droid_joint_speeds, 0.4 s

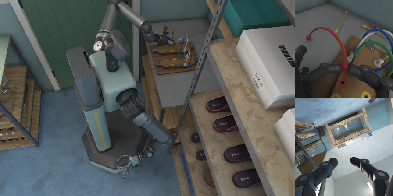R joints 37 29 -136 69 -70 41 -126, -78 -310 412, -99 9 -7, -11 -95 30, 22, tips 0 -21 145, 23 103 129, 0 19 147, -23 103 129. L joints 126 56 -124 133 -59 -46 -97, 607 265 853, 86 7 -50, 18 -97 17, 6, tips 0 14 129, 23 -76 145, 0 -10 132, -23 -77 146. Torso joints 480. Base. Camera -166 -825 2089, 26 47 -84, 91 -42 4

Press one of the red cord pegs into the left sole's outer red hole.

[0.00, 0.00, 0.00, 0.00, 0.00, 0.00, 0.00, 0.82, 0.000, 0.000, 0.000, 0.000, 0.000, 0.000, 0.000, 0.000, 0.000, 0.000, 0.000, 0.000, -0.05, -0.05, -0.02, 0.00, 0.01, -0.10, 0.01, 1.00, 0.000, 0.000, 0.000, 0.000, 0.000, 0.000, 0.000, 0.000, 0.000, 0.000, 0.000, 0.000, 0.000, 0.000, 0.000, 0.000]
